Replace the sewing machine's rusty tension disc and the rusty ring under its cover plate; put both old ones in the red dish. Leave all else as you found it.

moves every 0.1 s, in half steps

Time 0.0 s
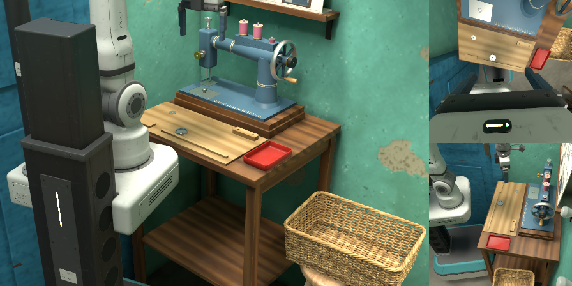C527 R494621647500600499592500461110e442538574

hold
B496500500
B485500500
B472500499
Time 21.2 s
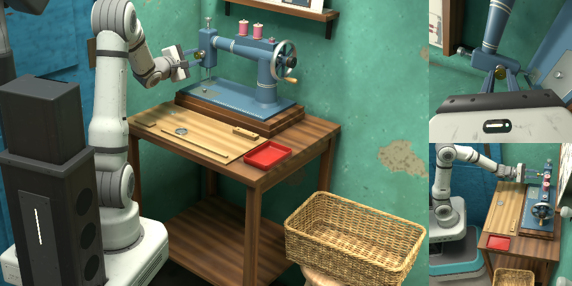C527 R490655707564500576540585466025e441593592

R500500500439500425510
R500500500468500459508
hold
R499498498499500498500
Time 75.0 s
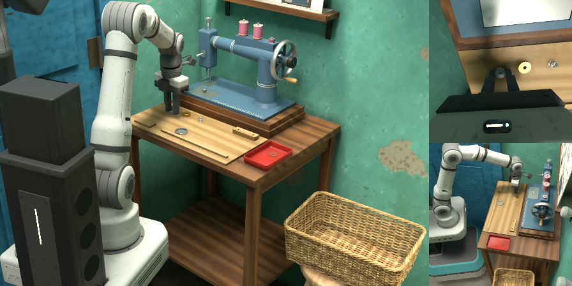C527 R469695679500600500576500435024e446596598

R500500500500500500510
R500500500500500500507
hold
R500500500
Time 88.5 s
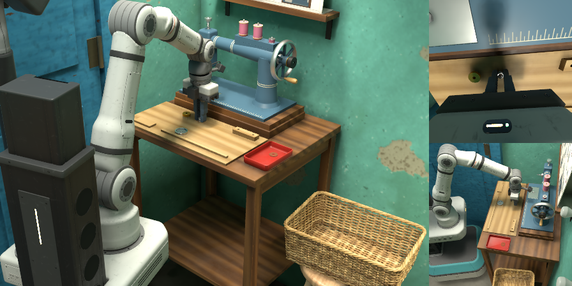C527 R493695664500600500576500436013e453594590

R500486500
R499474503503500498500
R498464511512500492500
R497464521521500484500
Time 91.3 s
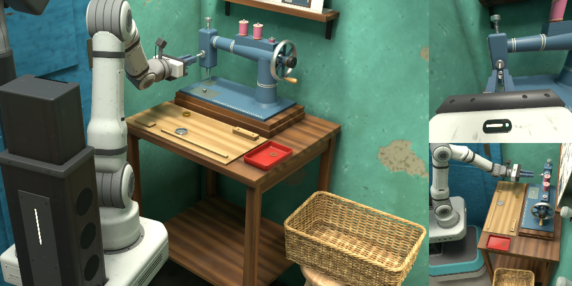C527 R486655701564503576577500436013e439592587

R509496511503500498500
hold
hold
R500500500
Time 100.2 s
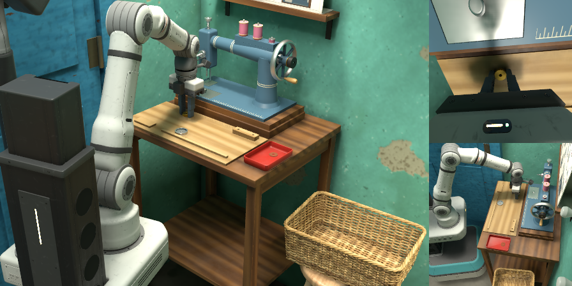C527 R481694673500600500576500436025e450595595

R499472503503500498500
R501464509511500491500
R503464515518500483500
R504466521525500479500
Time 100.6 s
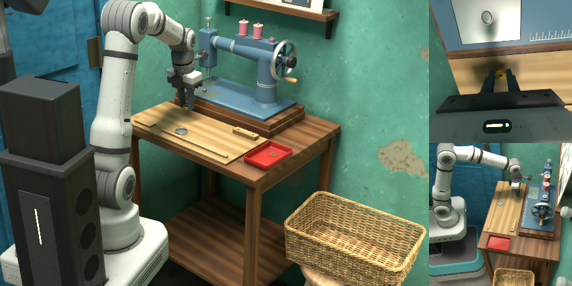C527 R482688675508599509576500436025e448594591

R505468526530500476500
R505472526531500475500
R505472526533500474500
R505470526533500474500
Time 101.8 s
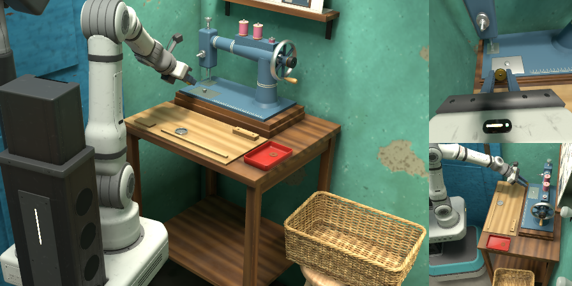C527 R484671690550563560577500436025e439589574

R502470521528502477500
R503468522530500476500
R503466522531500475500
R501464523533500474500
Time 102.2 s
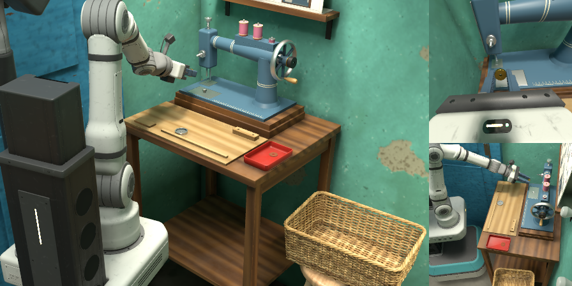C527 R485664694560538571576500435025e438589576

R500462522533500474500
R501464523533500474500
R500466522531500475500
R503472522526500478500
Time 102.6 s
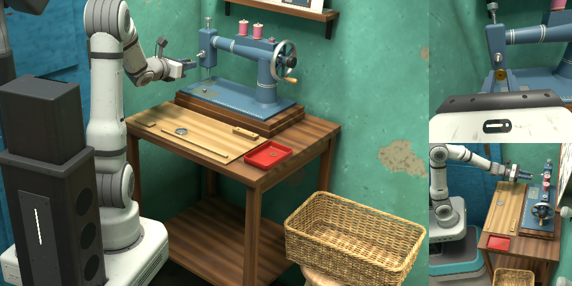C527 R485657699564511576576500436025e439591582

R507476522520500482500
R512482521514500488500
R513492520
R510496512
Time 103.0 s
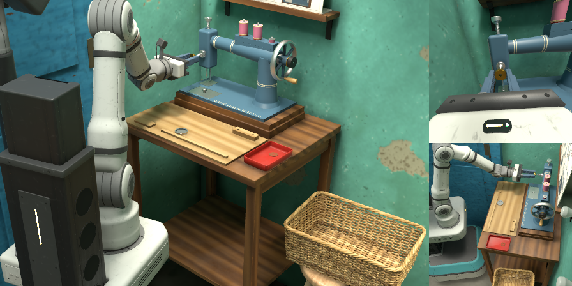C527 R487655703564500577577500436025e440592588

hold
hold
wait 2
R504500502
R506500506
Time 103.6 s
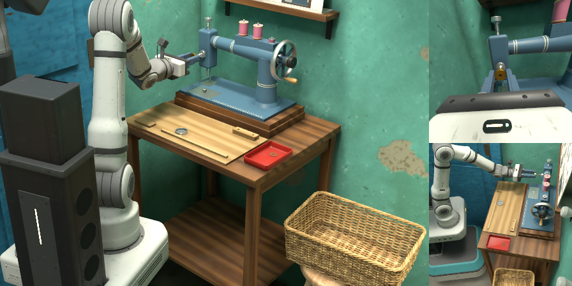C527 R487655703564500576576500436025e440592589

R508500509
R505500508
hold
R502500503
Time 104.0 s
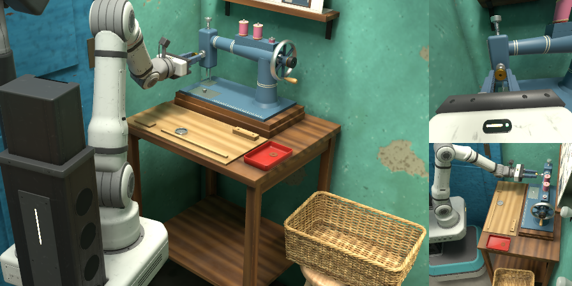C527 R488654705564500576576500436025e440593590

hold
hold
hold
R500500500473500465500
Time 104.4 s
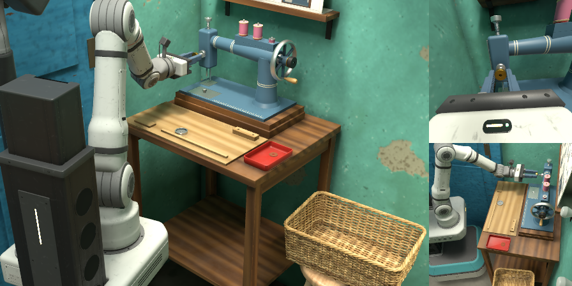C527 R489654705564500576576500436025e440593590

R500500500445500431500
R500500500428500413500
R503500501427500414500
R503500501426500412500
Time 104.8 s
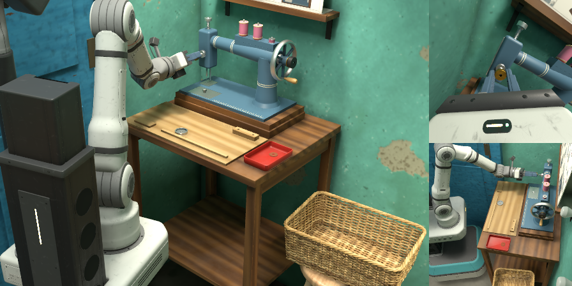C527 R489654705564500576564446446025e440593590

R503500501427500411500
R500500500427500411500
R500500500427500411500
R501500502427500411500
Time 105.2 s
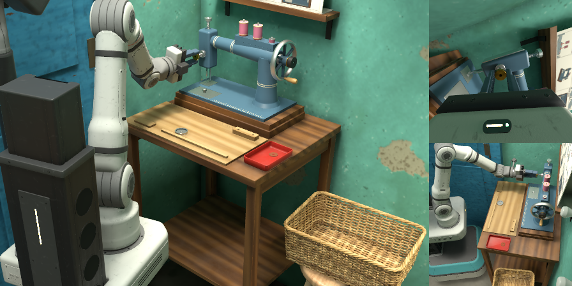C527 R489655705564500577516402487025e440593590

R503500501427500411500
R503500501427500411500
R500500500428500413500
R500500500428500413500
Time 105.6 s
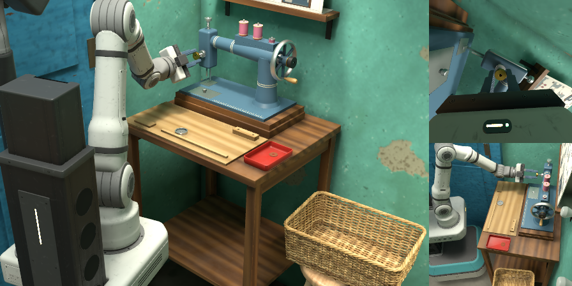C527 R489655705564500577452422540025e441593591

R501500502432500418500
R504498502454500444500
R505500504
hold
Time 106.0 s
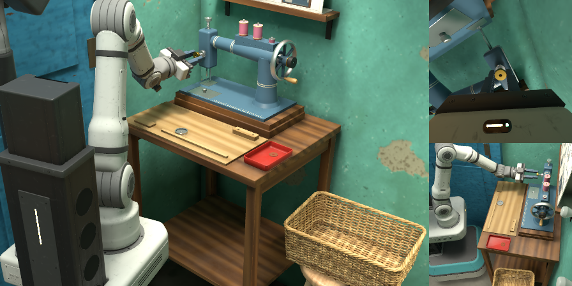C527 R490655706564500577429463560025e441593591

R501500502
hold
hold
R502500499525500531500
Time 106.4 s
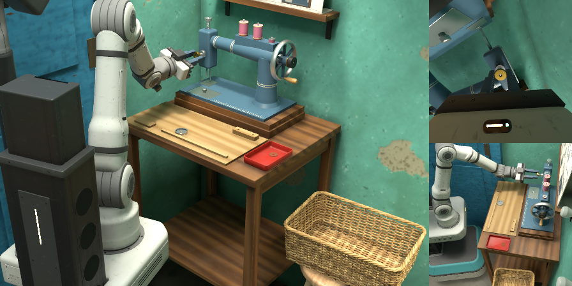C527 R490655706564500576430461559025e441593591

R502500499553500563500
R502500499568500582500
R502500499569500584500
R502500499569500584500
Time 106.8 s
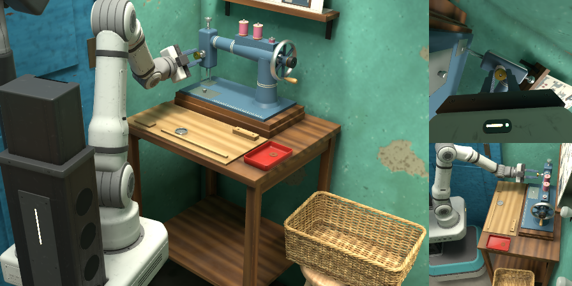C527 R490655706564499577465411528025e441593592

R502500499569500586500
R502500499569500586500
R502500499568500585500
R502500499568502585500
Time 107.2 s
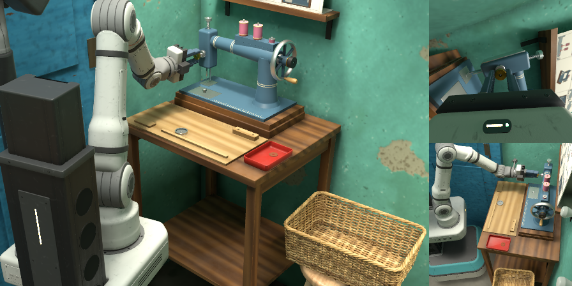C527 R490654706564499577521404482025e441593592

R502500499568502585500
R502500499568500585500
R502502499569500584500
R502502499568500585500
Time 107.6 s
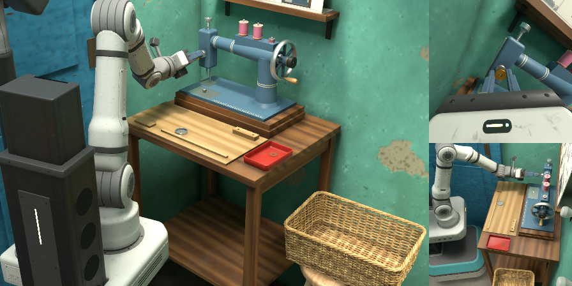C527 R490654706565499576561440448025e441593592

R502502499568500585500
R502502499568500585500
R502502499563500578510
R500502500541500552508
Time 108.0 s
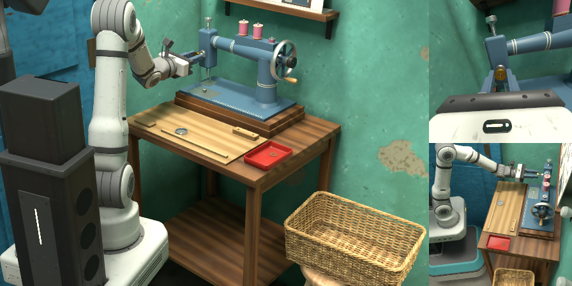C527 R490654706565500576575516436025e441593592

R500502500517500522500
hold
R500498500496500493500
R500498500471500464500
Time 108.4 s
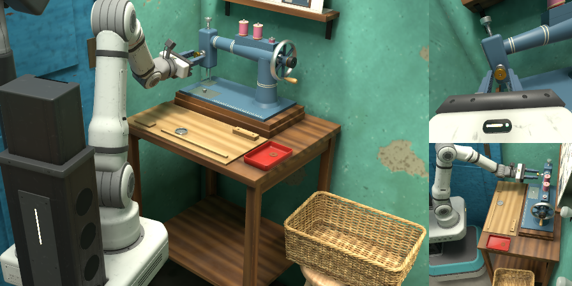C527 R490655706565500576575518436033e441593592

R500500500443500432500
R500500500426500412500
R500500500422500407500
R500498500422500407500
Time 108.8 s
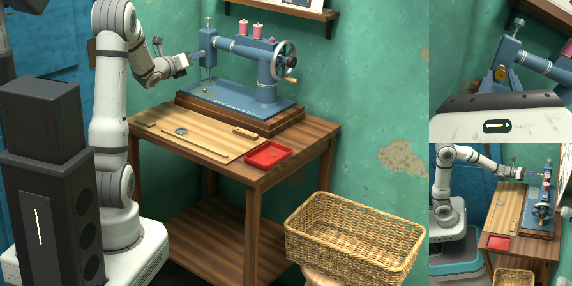C527 R490655706565500576563444446033e441593592

R500500500422500407500
R500500500422500407500
R500500500424500406500
R500500500424500406500
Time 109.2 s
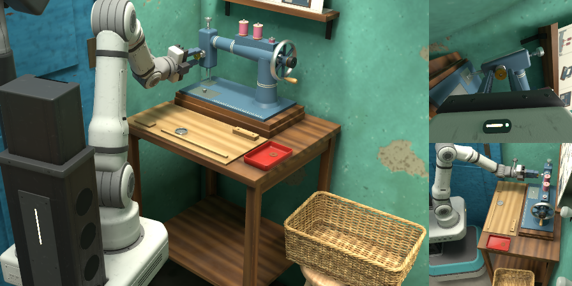C527 R490655706565500576511401490033e441593592

R500500500422500407500
R500500500422500407500
R500498500422500407500
R500498500422500407500
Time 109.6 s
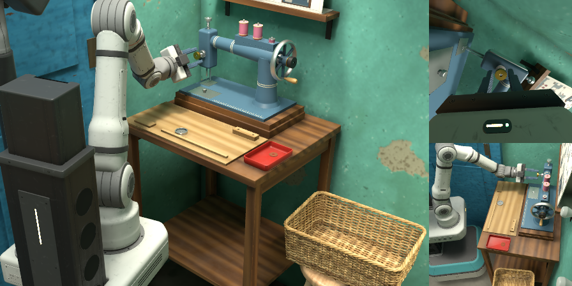C527 R490655706565500576452422541033e441593592

R500498500422500407500
R500500500424498406500
R500500500424498406500
R500500500424500406500
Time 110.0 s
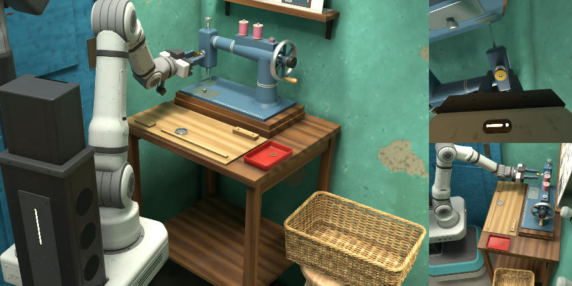C527 R490655706564500577424494564033e441593592

R499500498422500407500
R500500500422500407500
R502500499422500407500
R500500500424500406500
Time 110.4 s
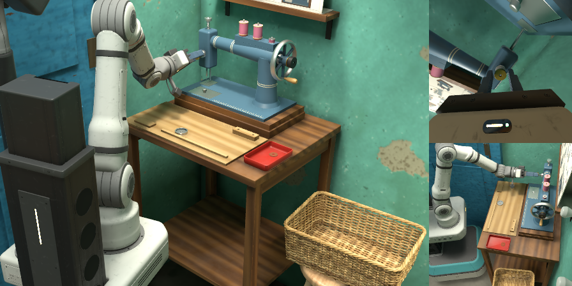C527 R490655706565500576445570546033e441593592

R500500500424500406500
R500498500422500407500
R500500500422500407500
R499498498422500407500
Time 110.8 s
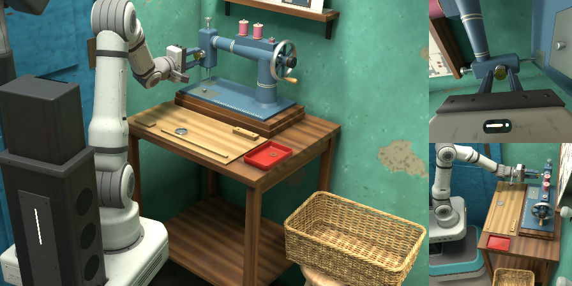C527 R490655706565500576503600498033e441593592

R500500500422500407500
R500500500424500409500
R500500500428498413500
R500500500453498443500
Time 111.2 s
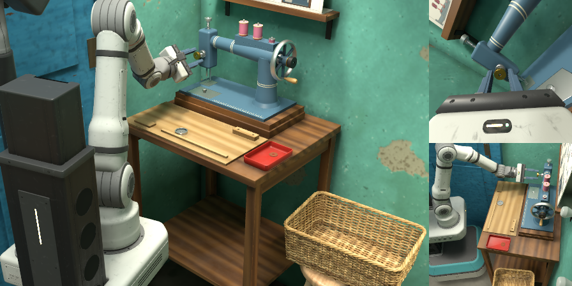C527 R490655706564500577556568453033e441593592

R500498500479500475500
R500500500
hold
hold
R500500500500500500467
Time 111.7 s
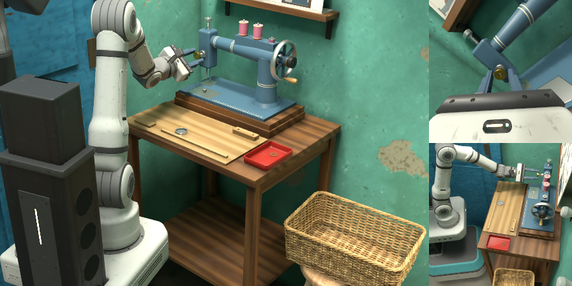C527 R490655706564500576559564450033e441593591

hold
hold
hold
hold
hold
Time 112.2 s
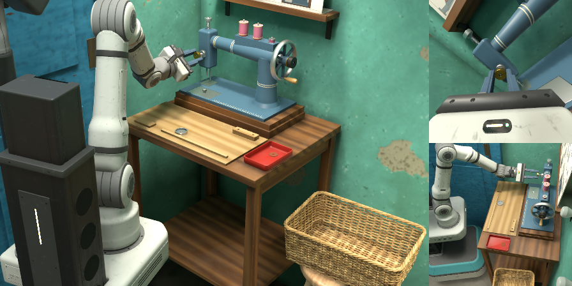C527 R490655706564500577559563450025e441593592

R502500499518500520500
R502500499545500554500
R502500499567500580500
R502500499575500592500
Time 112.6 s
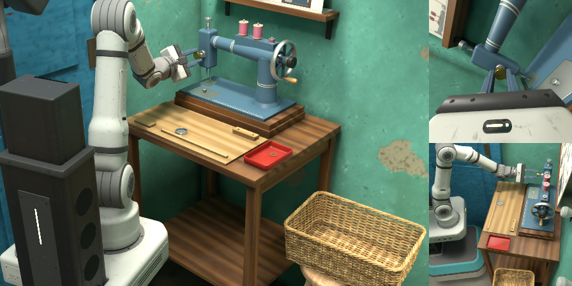C527 R490655706564500577536588470025e441593592

R502500499576500594500
R502500499577500595500
R502500499577502595500
R502500499577502595500
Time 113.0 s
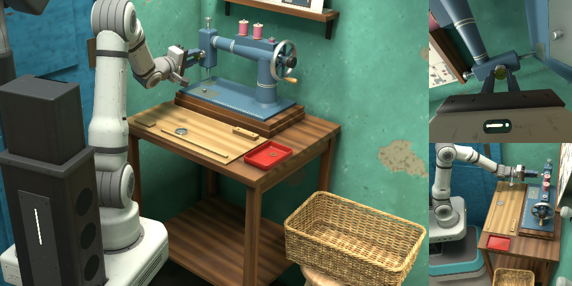C527 R490654706564500577475594522025e441593592

R502502499576500594500
R502502499576500594500
R502502499576500594500
R502502499577500595500
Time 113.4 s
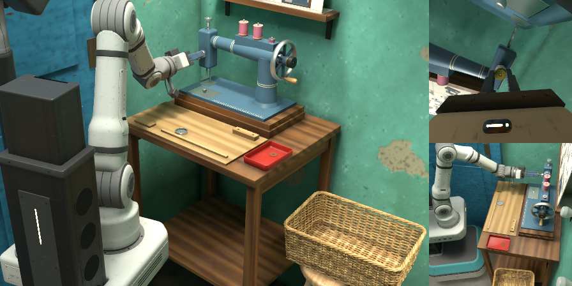C527 R490654706564499576430539559025e441593592

R500502500576500594500
R500502500576500594500
R500502500576500594500
R500502500576500594500
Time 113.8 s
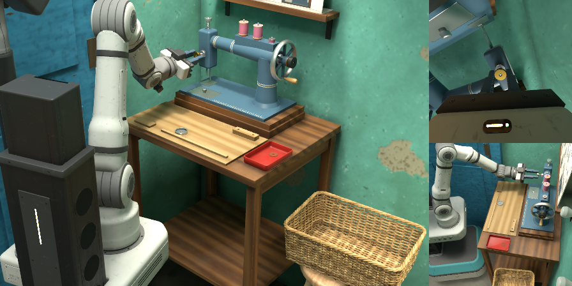C527 R490654706565499576431458559025e441594592

R500502500576500594500
R500502500576500594500
R500502500576500594500
R500502500576498594500
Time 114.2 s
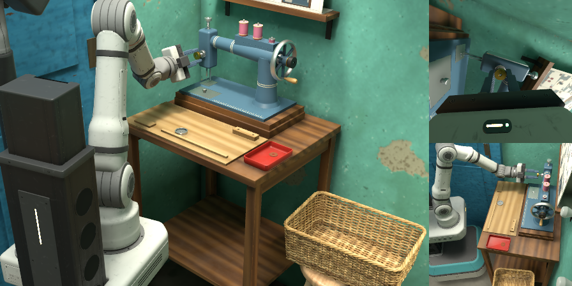C527 R490654706565499576476405519025e441594592

R500500500576498594500
R500500500576500594500
R500500500577500595500
R500500500577500595500
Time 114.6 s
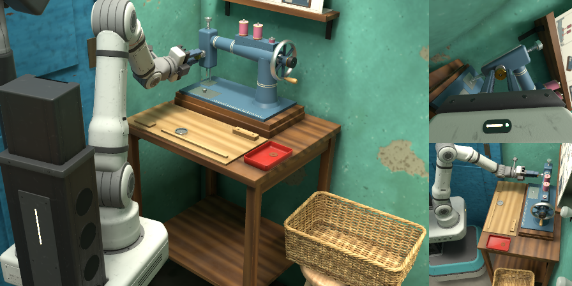C527 R490655706565499576538413467025e441594592

R500500500576500594500
R500500500576500594500
R500500500576498594500
R500500500576498594500
